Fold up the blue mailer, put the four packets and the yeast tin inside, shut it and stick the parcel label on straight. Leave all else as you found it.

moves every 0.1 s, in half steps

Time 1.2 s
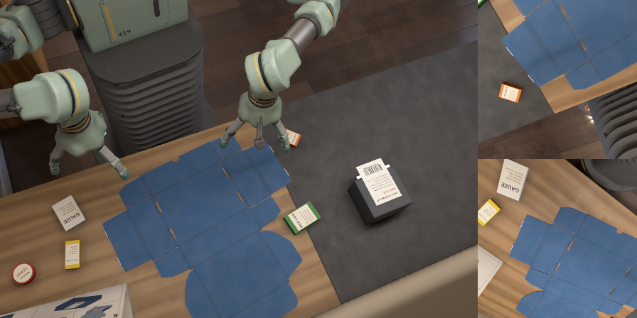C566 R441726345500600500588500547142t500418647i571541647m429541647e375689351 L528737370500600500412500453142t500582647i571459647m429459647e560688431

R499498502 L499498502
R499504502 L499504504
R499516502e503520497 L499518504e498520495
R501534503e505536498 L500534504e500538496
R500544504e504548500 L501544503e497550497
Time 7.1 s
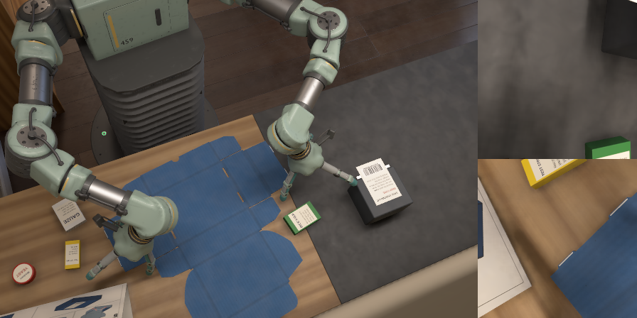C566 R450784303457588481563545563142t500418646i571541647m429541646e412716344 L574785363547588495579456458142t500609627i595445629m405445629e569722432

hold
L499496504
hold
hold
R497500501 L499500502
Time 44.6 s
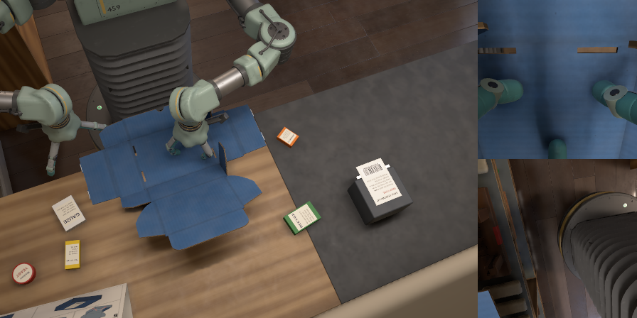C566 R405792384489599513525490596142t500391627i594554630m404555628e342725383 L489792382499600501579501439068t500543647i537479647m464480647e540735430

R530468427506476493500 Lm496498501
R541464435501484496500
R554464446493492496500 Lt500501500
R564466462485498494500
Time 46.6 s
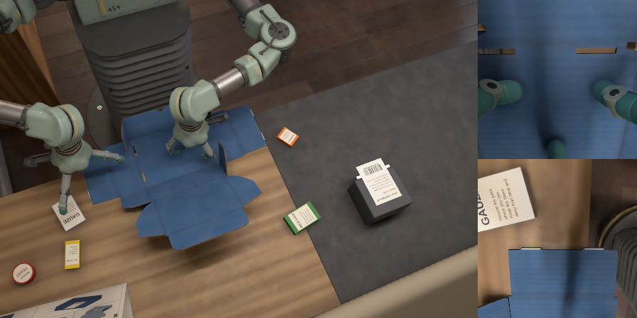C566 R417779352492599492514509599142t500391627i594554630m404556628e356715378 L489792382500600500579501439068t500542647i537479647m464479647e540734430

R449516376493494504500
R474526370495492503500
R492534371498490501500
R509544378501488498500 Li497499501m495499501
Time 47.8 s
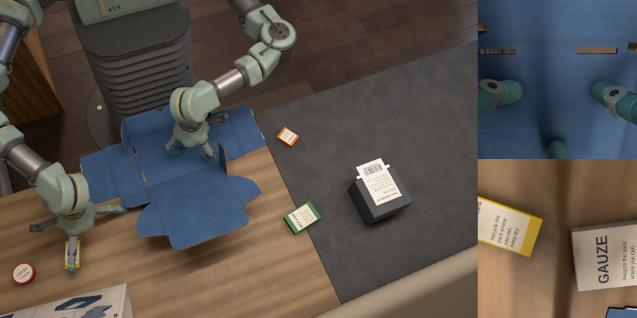C566 R424792323488599493503507600142t500391627i594554630m404555629e378723372 L489792382499600501579501439068t500541646i536479646m464479646e540734430

R516462561494514513500
R498452560495512509500 Lm495498502
R496450561
R504448559499504504500
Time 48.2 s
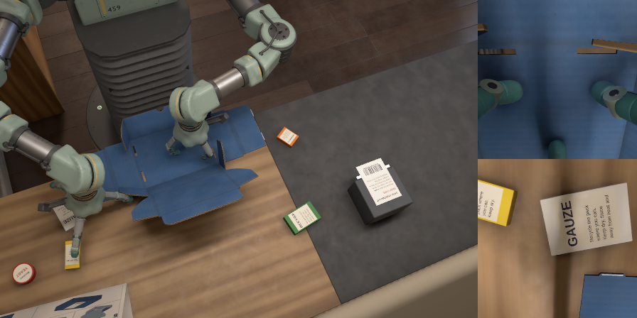C566 R426786331482598491509511599142t500391627i594554630m405555629e377717373 L489792382500600501579501439068t500541646i536479646m464479646e540734430

R517452559
R532458557m500500499
R545468554 Lt500502501
R557478549m499501498
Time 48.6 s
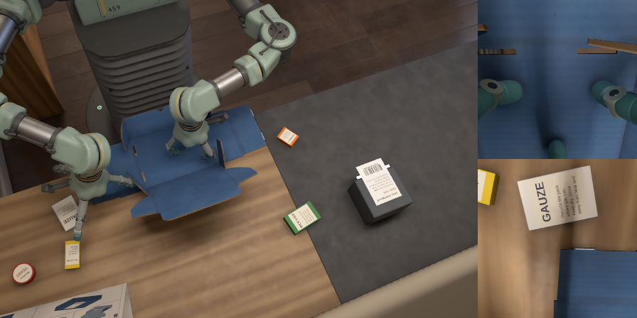C566 R429780340481598491509511599142t500391627i594554630m406553630e377713374 L489792382499600501579501439068t500541647i536479646m464479646e540734430

R565490541m498502497
R571502530m497503496
R575516514
R578532497m495504495 Li498499501
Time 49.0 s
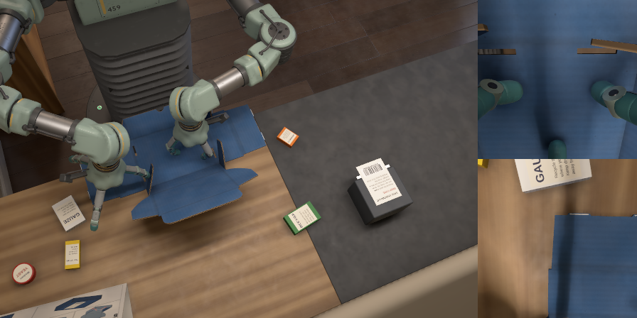C566 R439779345481598491509511599142t500391627i594554630m408554631e384712373 L489792382500600500579500439068t500541647i536479646m464479646e540734430

R557524497m494504494 Lt500503500
R520494516500502500500m493503494
R481460540500504500500
R452436560498506499500m495502495
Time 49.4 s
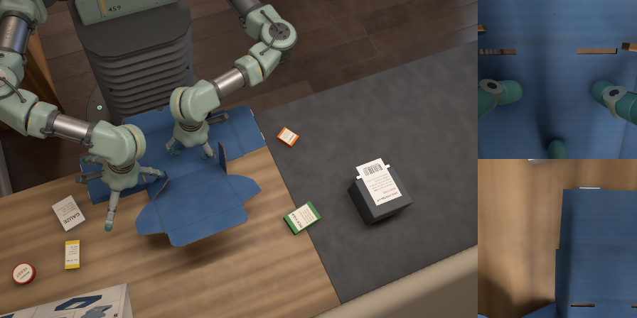C566 R444780346481598491510511599142t500391627i594554630m403556627e390713373 L489792382499600500579501439068t500541646i536479646m464479646e540734430

R434430567501510498500m497501497
R416438570501516498500m500499500 Lt500503501
R400452568503522497500m501499501
R386468566504528495500 Lt500503501i498499502
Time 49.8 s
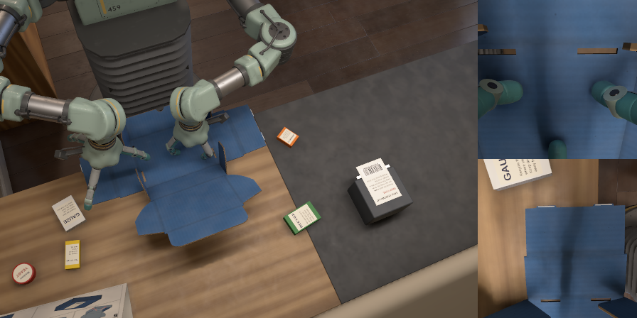C566 R434771356481598492516511598142t500391627i594554630m404555628e376707375 L489792382499600500579501439068t500542646i536479646m464479646e540735430

R377486562504532493500
R373502554502534492500
R370518549502536492500
R372528543503536490500
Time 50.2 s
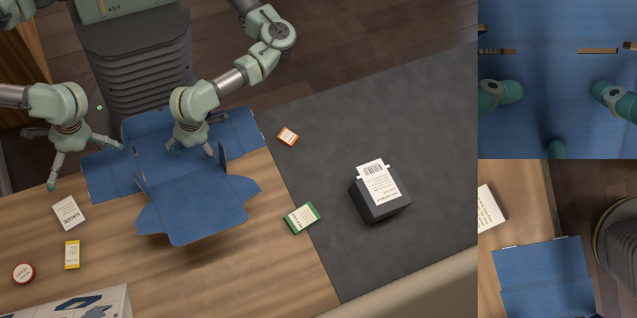C566 R415770365485599496533509594142t500391627i594554630m404555628e355709380 L489792382500600500579501439068t500542647i536479646m464479646e540734430

R372538542503538490500
R375548538503536490500
R380558535503534490500 Lm494497502
R390566530500532492500
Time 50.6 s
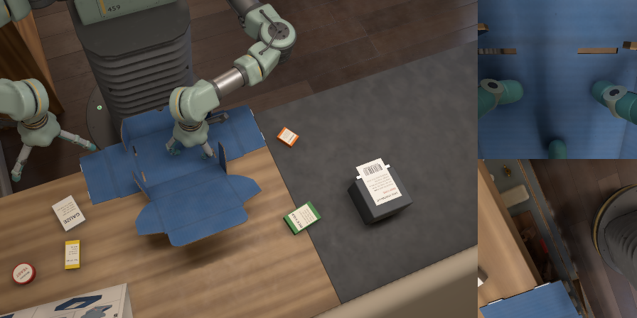C566 R398775370489599499548506587142t500391627i594554630m404555628e335717389 L489792382500600500579501439068t500542647i536479647m464479646e540734430

R401570527500528492500 Lt500503500
R413570522500526492500
R433558517500520494500
R458538511
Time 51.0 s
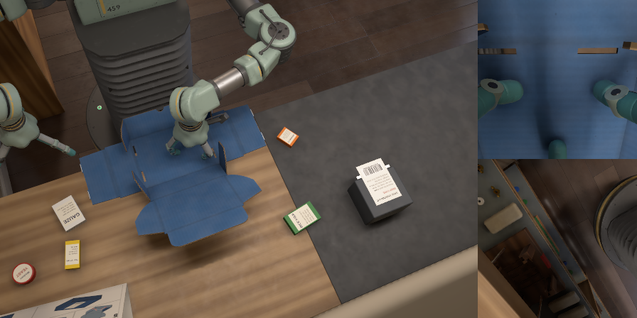C566 R382787374494600501562503578142t500391627i594554630m404555628e321725399 L489792382499600501579501439069t500543646i536479647m464479646e540735430

hold
Lt500502501
hold
Lt500501501
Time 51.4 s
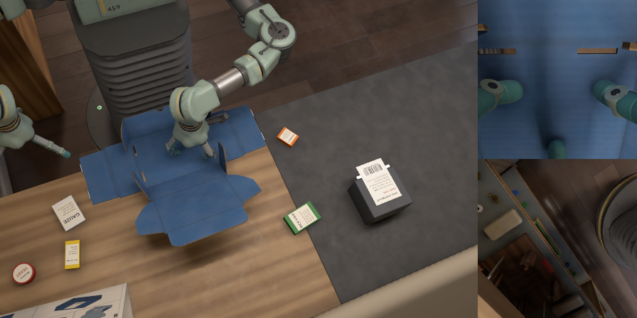C566 R380789375495600500564503577142t500391627i594554630m404555628e318726402 L489792382499600501579501439068t500543647i536479647m464479647e540735430

Li498498501m494497502
R503510497
R507532491501498498500
R511560484 Lt500501500m494497502
R514586479499496496500
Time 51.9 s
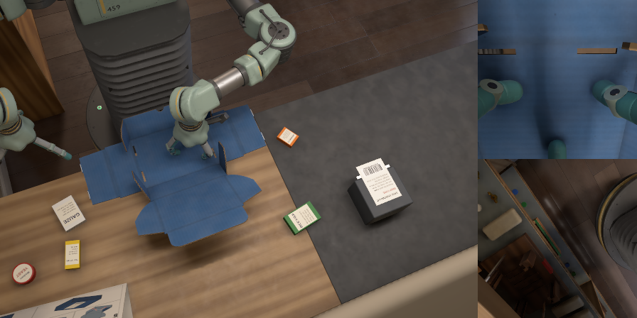C566 R380793374495600501564502577142t500391627i594554630m404555628e319728401 L489792382500600500579500439068t500543647i536479646m464479647e540735430

R526596480499496496500
R546594490498494491500e530526467
R562566501498494491500
R565528512
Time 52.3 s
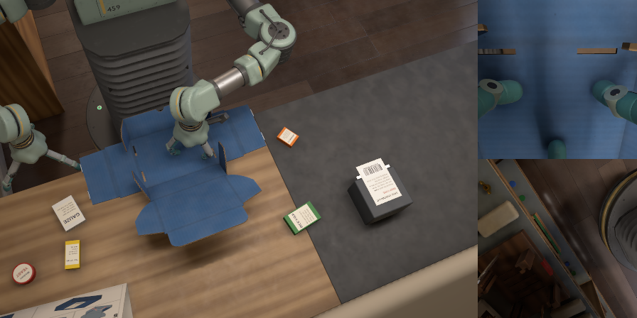C566 R385807372498600500562501579142t500391627i594554630m404555628e323732397 L489792382499600500579501439069t500543647i537479646m464479647e540735431

R560486516
R549454518
R539434515
R532422513 Lt500501500
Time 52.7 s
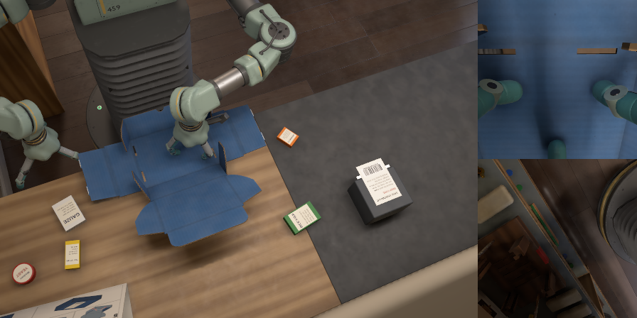C566 R393803374500600500561500579142t500391627i594554630m404555629e327730393 L489792382499600500579501439069t500543647i537479646m464479647e540735430

R533420501501490498500m500501500 Lt500500501m493497502
R539420480500474492500 Li498499502
R548424461499462489500
R556426453499456487500 Lt500501500
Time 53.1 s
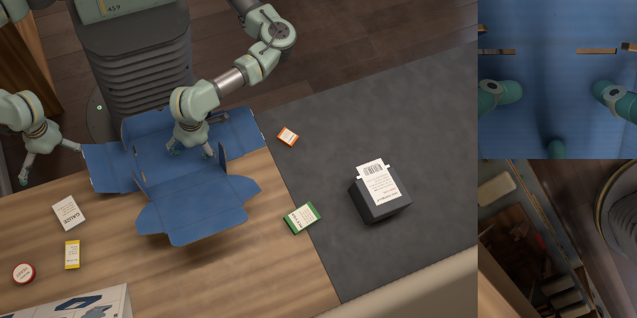C566 R397793373502600500556499583142t500391627i594554630m404555629e330726391 L489792382499600500579500439068t500542647i536479647m464479647e540735430

R565428454500456492500 Lt500500499
R571428460499462496500 Li499499501
R577430467500466500500m499501498
R584432473499470504500
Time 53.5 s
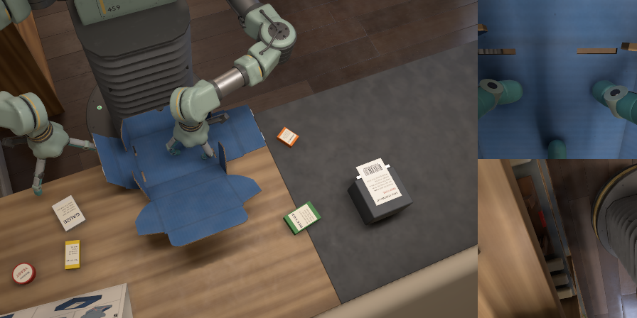C566 R408782366506600501535497594142t500391627i594554630m407554631e338721386 L489792382499600501579501439068t500542646i537479647m464479647e540735430

R589436479498472508500
R594442482497476512500m496502496e611442458 Lm493498502
R597448485496478513500m496502496 Lt500500501
R600456490494478515500m496502496
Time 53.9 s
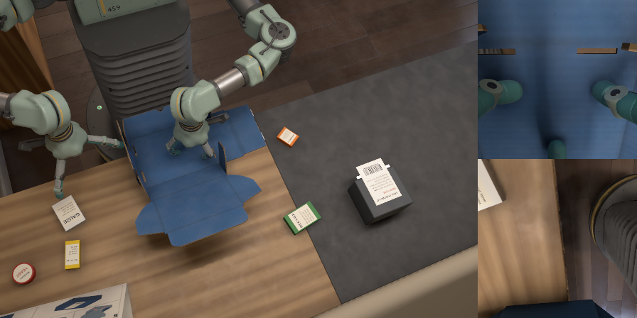C566 R421773363501600500522499598142t500391627i594554630m406555630e353713380 L489792382499600500579501439068t500542646i537479646m464479647e540735431

R594452497494482515500m496501496
R582440504494488515500
R564422509494494513500m495502495 Lm493498501
R545408510495496511500m494503494
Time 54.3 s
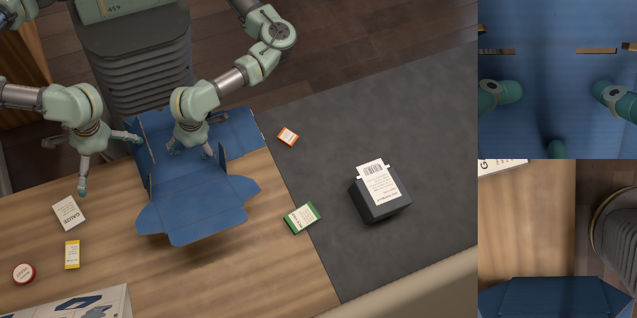C566 R434765362494600497514504599142t500391627i594554630m407553631e369704377 L489792382499600500579501439068t500542647i537479646m464479647e540735430

R528414510 Li498500502
R515440506
R505468504m498501498 Lm493498502
Rm499501499 Li499500502
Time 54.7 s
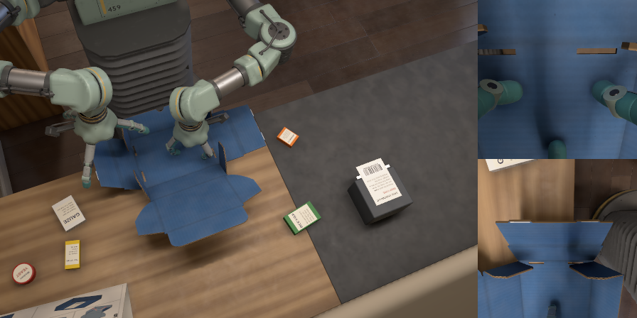C566 R437754364491599496513506599142t500391627i594554630m405554629e373697379 L489792382500600500579500439068t500542647i536479647m463479646e540734430

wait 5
R500500500
hold
Lt500499499
hold
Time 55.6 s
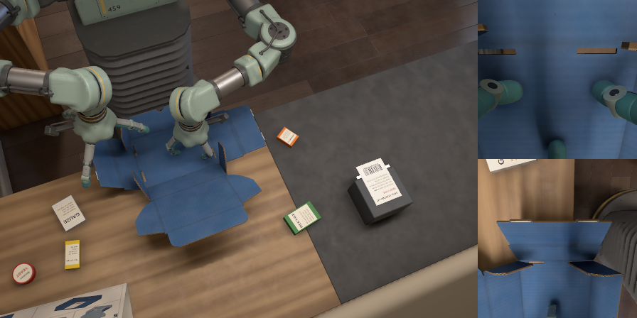C566 R437754363491599496513506599142t500391627i594554630m404555628e373696379 L489792382500600500579501439068t500542647i536479647m464479647e540734430

R500500500 Li499500501
hold
Lt500501500
R502500501500502500500t500504503i496498503m504498503 L501522502t500501501
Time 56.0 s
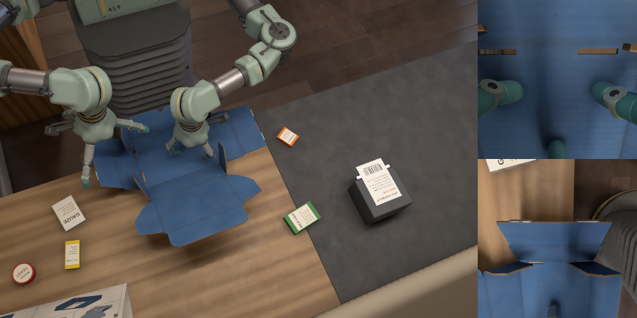C566 R437754363491599496513506599142t500391627i594554630m404555628e373697379 L489792382499600501579501439067t500541646i536479646m463479647e540735430

R510498501501504498500t500512510i488494508m512493508 L501494504
R520496503501510496500t500512510i489494508m512493508 L502462507i500500502
R536492506502516492500t500512510i490494508m511494508 L505418512498500501500
R547488511503520490500t500512508i490494507m510494508 L512378518493500511500i501500500m496498500
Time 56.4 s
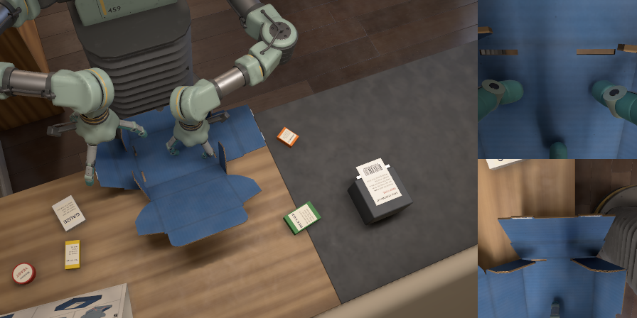C566 R439754363492600497516505599142t500403637i584548637m416548637e375697379 L489790382499600501579501439072t500542647i536479648m458477648e541732431

R558488516503524488500t500512507i489493508m509495507 L531362529487500525500i500500499m504501499
R566490518503526490500t500511507i489494507m509495507 L553374540482498543500m506502499
R572498516503528490500t500508504i491495504m509495505 L572400541478500558500m505502499
R577506513502530492500t500507502i491495502m509494503 L583426537473500567500m503501499
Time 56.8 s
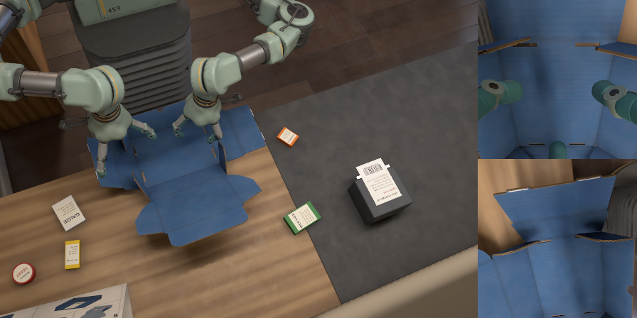C566 R448753365497600499529502596142t500417646i572541646m426543645e381698378 L494770386483598493579509439069t500542647i536479647m462478647e552727441

R582514512502530494500t500507501i490494501m510494502 L579448524470500571500e595590622
R582520512502530494500t500505500i489493500m511494500 L570462509470500573500
R580524512501528496500t500505500i489494500m511494500 L553474488470500573500
R578528511501528498500t500508500i490494500m510494500 L541482470470498573500
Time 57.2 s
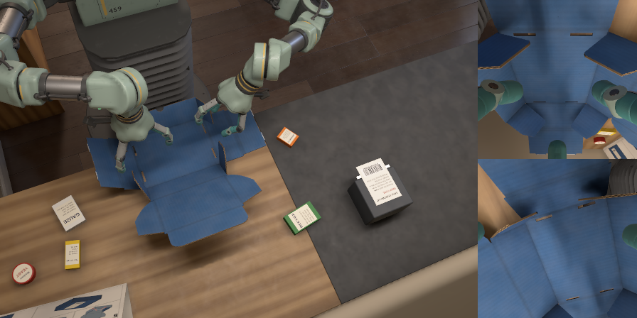C566 R460755367500600500543500590125t500425647i558534646m440535646e391701376 L504764388449583480571528436068t500542647i536479647m463479647e565740458

R574534510501526498500t500509500i489494500m511494500 L527488454473496574500
R572542509500524500500t500509500i489494500m511494500 L520494443479494575500
R564552507498522499500t500508500i489494500m511494500 L513498437491492576500
R556560507498518499500t500508500i489494500m511494500 L503502437502490575500
